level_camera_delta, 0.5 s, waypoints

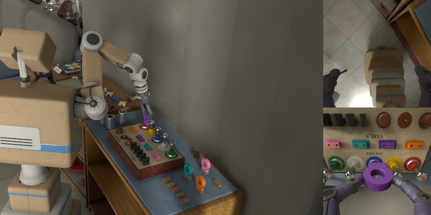R -20 851 1560, 21 97 11, -45 0 89, 42, tips 0 -28 146, 0 30 146. L -562 824 1691, 0 100 0, 100 0 -5, 126, tips 0 75 146, 0 -74 147. Base. Camera 1079, 3 46 89, 100 -6 0

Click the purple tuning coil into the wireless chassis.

R468568521500496501485t500531487i500455479 L500500500 B500500500
